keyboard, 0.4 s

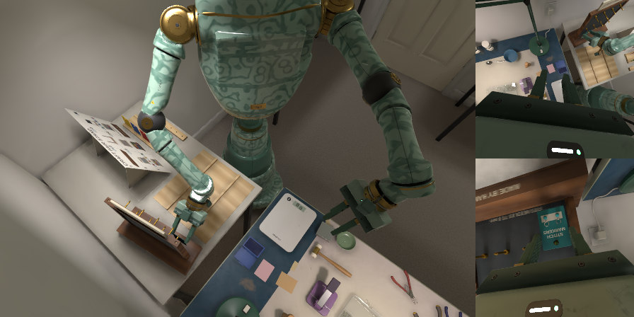R -217 1039 272, -43 57 -70, 86 1 -52, 55. L 232 673 204, -55 81 -20, -35 0 94, 30. Base. Camera 1156, 0 87 50, 100 0 0

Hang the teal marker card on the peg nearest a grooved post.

R> z6
